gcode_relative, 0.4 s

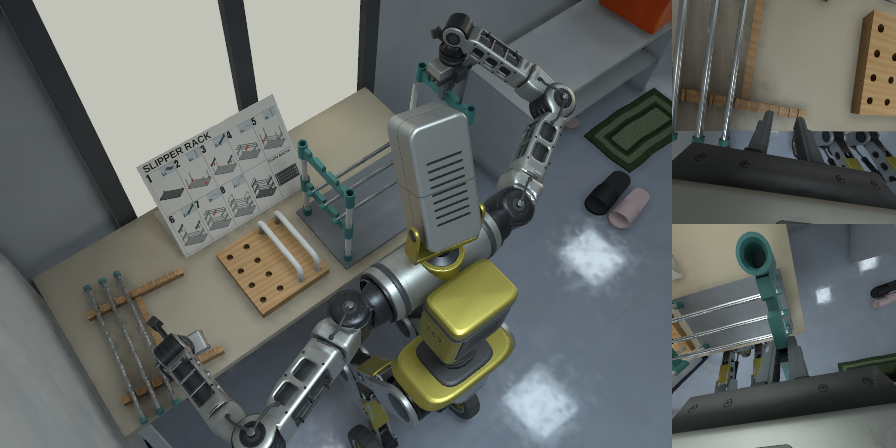R 421 -367 338, 0 0 -100, 0 -100 0, 12. L 295 509 111, 32 -18 -93, -12 -98 15, 30. Base. Camera -363 558 1573, 43 -31 -85, -59 -81 0

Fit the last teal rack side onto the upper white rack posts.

T1 G91 G1 X-1.0 Y-0.2 Z0.2 A0.0 B0.0 C0.0 S0.0
T2 G91 G1 X0.8 Y-0.9 Z-0.2
M100 (base) -4.3 0.2 1.4
